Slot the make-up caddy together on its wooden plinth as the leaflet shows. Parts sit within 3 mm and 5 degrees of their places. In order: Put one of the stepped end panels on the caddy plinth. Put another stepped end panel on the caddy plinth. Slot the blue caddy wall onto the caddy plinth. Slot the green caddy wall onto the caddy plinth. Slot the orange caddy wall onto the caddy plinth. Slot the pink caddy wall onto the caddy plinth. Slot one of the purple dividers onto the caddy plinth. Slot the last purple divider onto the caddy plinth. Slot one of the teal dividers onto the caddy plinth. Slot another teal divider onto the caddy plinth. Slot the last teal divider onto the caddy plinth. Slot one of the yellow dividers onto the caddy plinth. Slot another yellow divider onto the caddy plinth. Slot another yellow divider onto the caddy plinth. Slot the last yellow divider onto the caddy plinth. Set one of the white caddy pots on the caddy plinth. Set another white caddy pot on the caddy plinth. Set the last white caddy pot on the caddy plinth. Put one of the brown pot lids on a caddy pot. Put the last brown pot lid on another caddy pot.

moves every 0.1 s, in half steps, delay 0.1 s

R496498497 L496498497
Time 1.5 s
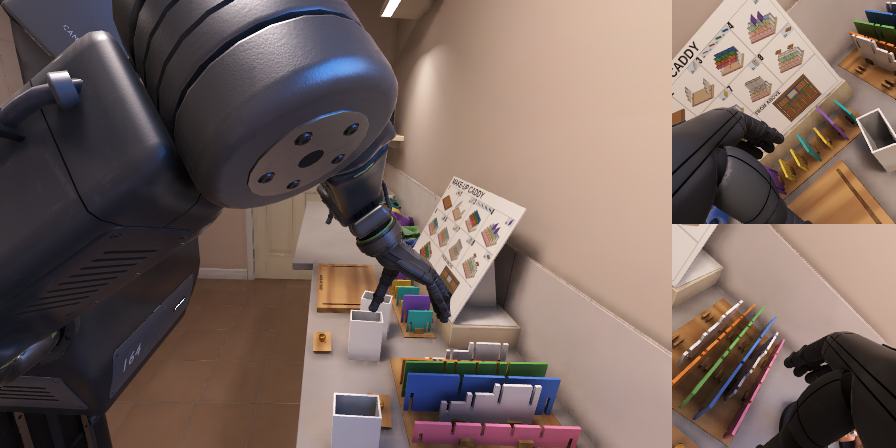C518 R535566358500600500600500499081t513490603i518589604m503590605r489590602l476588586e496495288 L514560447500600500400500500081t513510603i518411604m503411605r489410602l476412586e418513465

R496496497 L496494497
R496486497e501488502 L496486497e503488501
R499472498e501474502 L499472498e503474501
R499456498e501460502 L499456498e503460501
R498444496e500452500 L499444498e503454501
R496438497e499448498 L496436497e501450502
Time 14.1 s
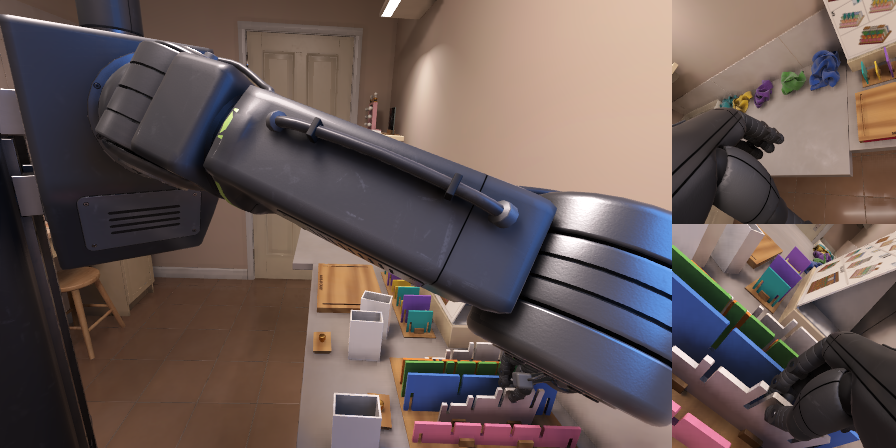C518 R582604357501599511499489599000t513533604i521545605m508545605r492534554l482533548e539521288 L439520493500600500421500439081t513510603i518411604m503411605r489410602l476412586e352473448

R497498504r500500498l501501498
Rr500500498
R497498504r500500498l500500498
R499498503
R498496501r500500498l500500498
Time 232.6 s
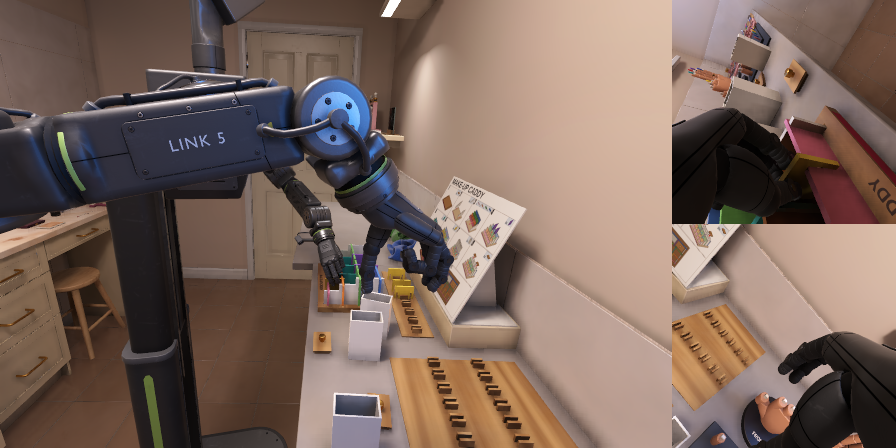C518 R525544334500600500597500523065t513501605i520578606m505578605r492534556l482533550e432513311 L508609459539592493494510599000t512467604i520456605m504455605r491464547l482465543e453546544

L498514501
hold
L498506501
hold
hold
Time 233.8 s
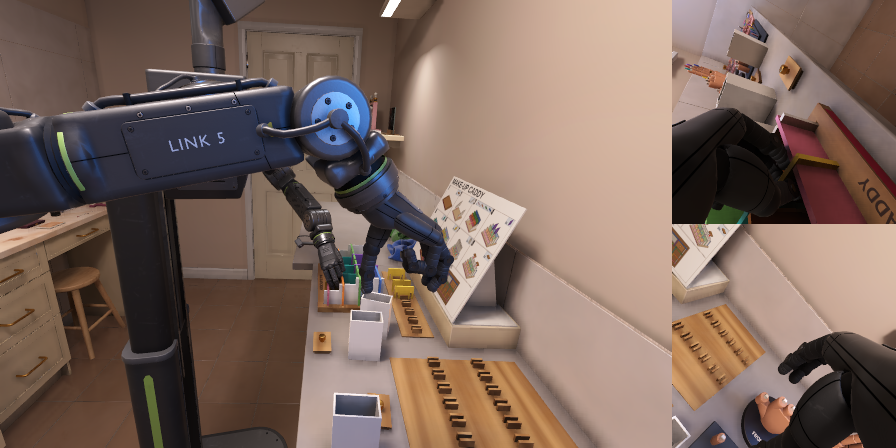C518 R525544334500600500597500523065t513501605i520578606m505578605r492534556l482533550e432513311 L508612459538592494493510599000t511467604i520456605m504455605r491464547l482465543e453547543

hold
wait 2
L498508501t503482492i497510495m501508496
L498506501t500498500i500501500m500501500
Lt500501500i501499500m500499500
Lt501501500i501498500m499498500
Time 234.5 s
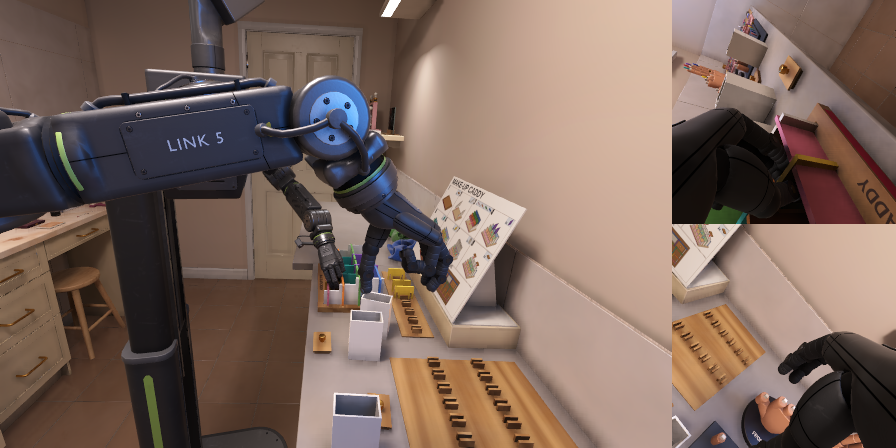C518 R525544334500600500597500523065t513501605i520578606m505578605r492534556l482533550e432513311 L508612459537593494492509599001t510469604i519455605m505454605r491464547l482465543e454548543

Lt501501500i500498500m499498500
L498498501t500502500i500497500m499497500
L498482501t501504500i500494500m500495500r500501501l500501501
L498462501i500493500m501496500r500502506l500502504
L500440500t501502500i500494501r500501504l500501503
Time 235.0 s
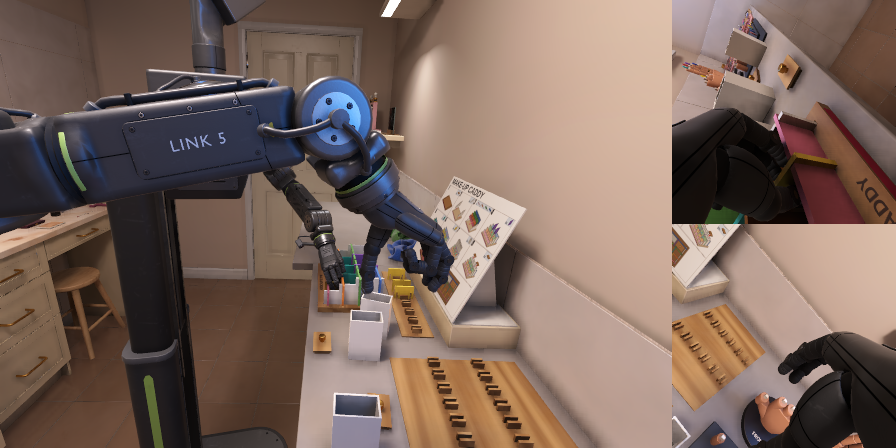C518 R525544334500600500597500523065t513501605i520578606m505578605r492534556l482533550e432513311 L508611459537593494492509599010t511472604i520451605m504449605r491464548l482466543e454547543

L509424500i500498501m501499500r500502504l501501505
L539418504500502500500r500502503
L574422507501504502500i500501500r500501503l501500503
L608440509
L627462512501504502500l500500501
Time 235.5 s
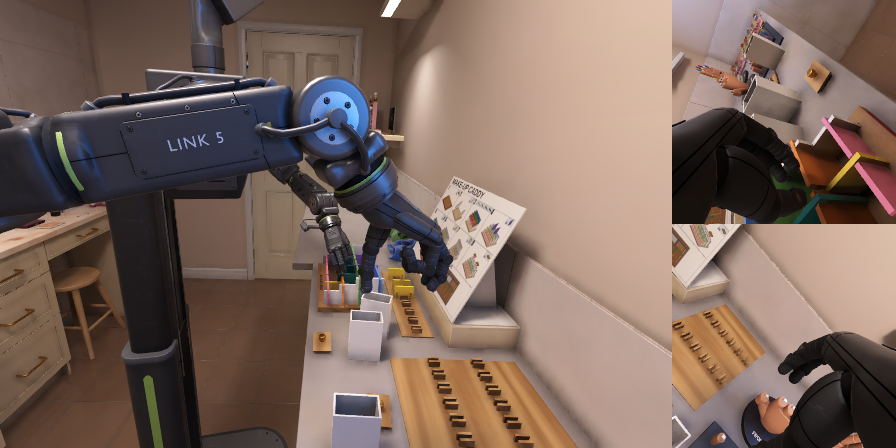C518 R525544334500600500597500523065t513501605i520578606m505578605r492534556l482533550e432513311 L516596459537593494494509599013t512474604i520447606m505448605r492467554l482467549e462539544

L636486512501506502500r500499501
L638504513503506501500
L636524512r500500501
L627542512502504499500
L606562510
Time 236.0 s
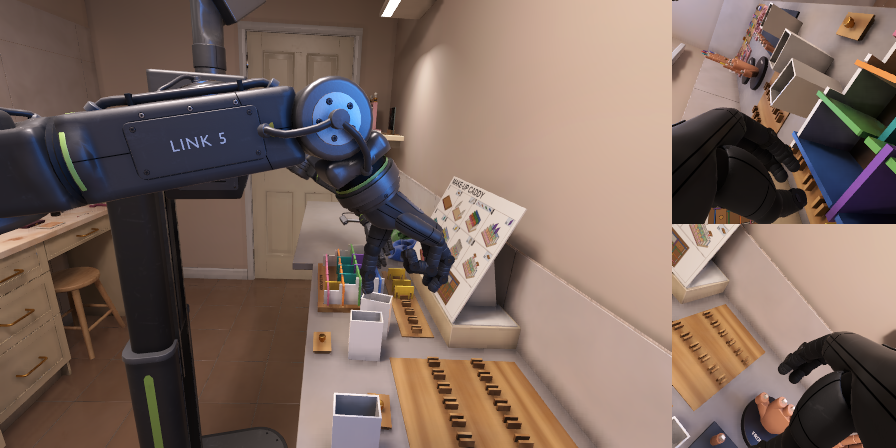C518 R525544334500600500597500523065t513501605i520578606m505578605r492534556l482533550e431513311 L545595461535594494497508600013t512474604i520448605m505448605r492466555l482467550e479538533

L581572508500502500500
L549570506
L522558505
L506536504502500499500
hold
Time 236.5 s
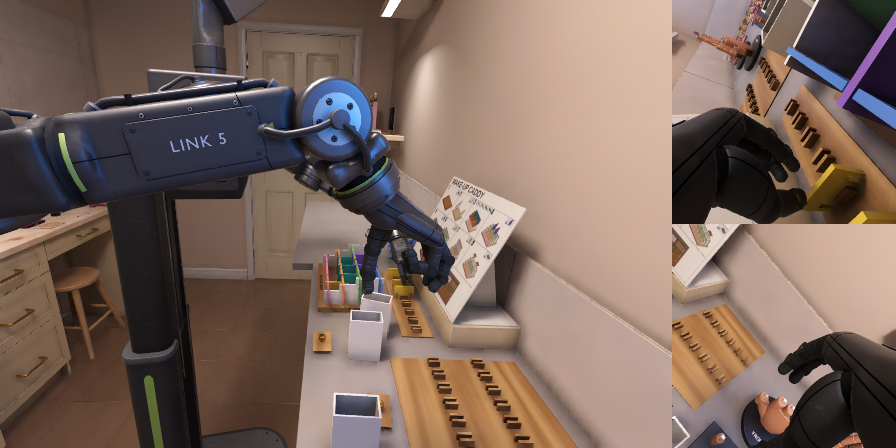C518 R525544334500600500597500523065t513501605i520578606m505578605r492534556l482533550e431513311 L559608463534594493499508600013t512474604i520448605m505448605r492466556l482467550e484543520

hold
L496502502
hold
hold
L495504504499504498500
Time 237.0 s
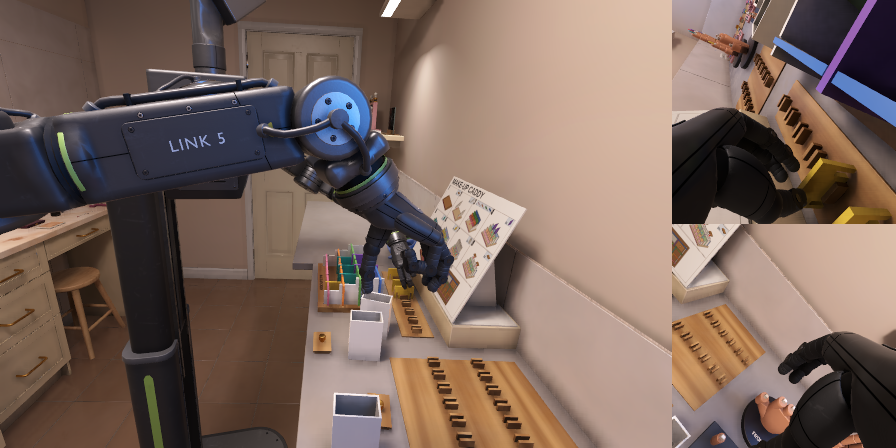C518 R525544334500600500597500523065t513501605i520578606m505578605r492534556l482533550e431513311 L560610463534594494499507600013t512474604i520448605m505448605r492466556l482467550e484544518

L494512507499506498500
L496520506
L495526504t500497500i500503500m500502500
L499520503t500495500i500505500m500504500
L498512501t500495500i500506500m500504500
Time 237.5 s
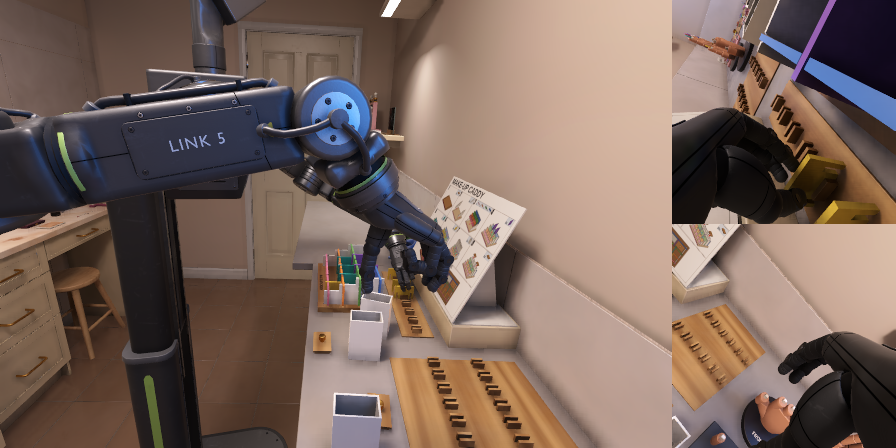C518 R525544334500600500597500523065t513501605i520578606m505578605r492534556l482533550e431513311 L559614463534594492502508600011t512472605i520449606m505449605r492466556l482467550e484547516

Lt500495500i500506500m500504500
Lt500495500i500506500m500504500
Lt501500500i500501499m500504500
Lt500498499i500502499m500501500
Lt502485494i498509496m500505497r500500499l500500499
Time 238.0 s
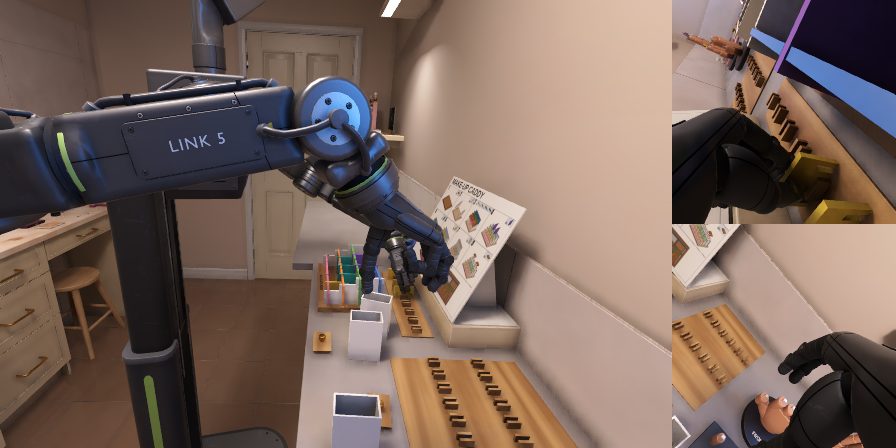C518 R525544334500600500597500523065t513501605i520578606m505578605r492534556l482533550e431513311 L559615463534594492502507600003t512470605i520454606m505454606r492466556l482467550e484547516

L498498501t503473487i496515494m499510494r500500497l500500498
L498484501t505466481i495519491m499514491l501500498
L496466502r500500497l501500498
L496444502t506469483i498520491l501499498e504470533
L493424503i496519491r500500498
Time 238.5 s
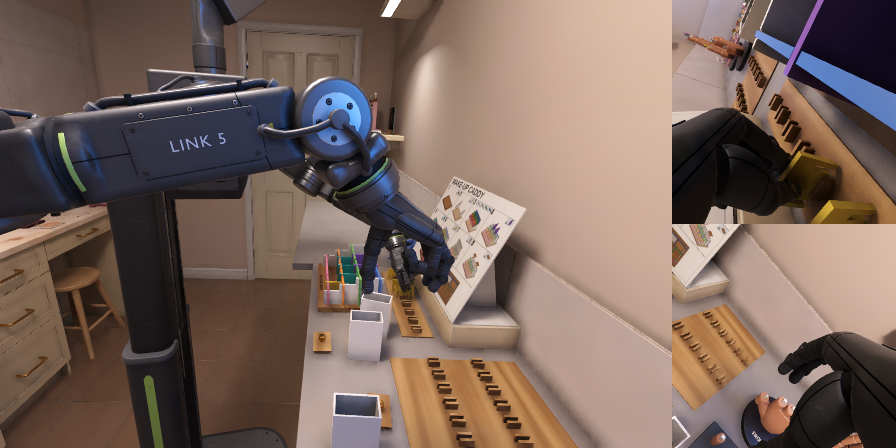C518 R525544334500600500597500523065t513501605i520578606m505578605r492534556l482533550e431513311 L559613463534594493502507600000t512466604i519455606m505454605r492467553l482467548e484546517

L482404504r500500498l500500498
L468390506
L442390509t506468482i495516492m499515491r500500498l500500498
L418400514498498501500
L395422516e447454584
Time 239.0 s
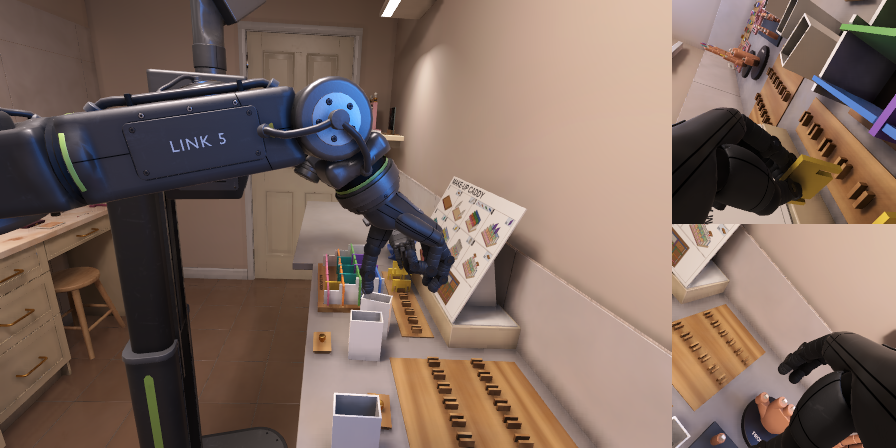C518 R525544334500600500597500523065t513501605i520578606m505578605r492534556l482533550e431513311 L555593464535593493502507600000t512467604i521456606m505454605r492467550l482467545e482536530

L381442518498496501500i496517491r500499499l500499499
L372466518
L367486518499498503500
L367506518499498503500
L372522518r500499499l500499499
